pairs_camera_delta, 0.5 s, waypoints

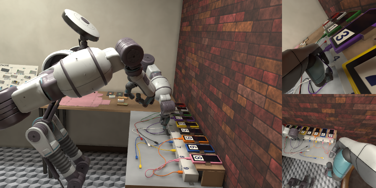R -25 31 921, -41 61 68, 87 48 10, 9, tips 24 37 133, 26 79 135, 8 54 93. L 166 253 1607, -12 93 35, 5 35 -93, 5, tips 24 -40 133, 26 -77 135, 9 -55 89. Base. Camera 707, 6 -96 -28

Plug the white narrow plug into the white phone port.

R: position x=-1 y=+0 z=+0 thumb thumb_x=+0 thumb_y=-1 thumb_z=+0 index index_x=+0 index_y=+0 index_z=+0 middle middle_x=+0 middle_y=+0 middle_z=+0 | L: position x=-74 y=-39 z=-11 rotation rx=+0.0 ry=+0.0 rz=+0.2 grip=+1 thumb thumb_x=+0 thumb_y=+2 thumb_z=+0 index index_x=+0 index_y=+0 index_z=+0 middle middle_x=-1 middle_y=+0 middle_z=+4 | base forward=+0 left=+0 turn_left=+0.0
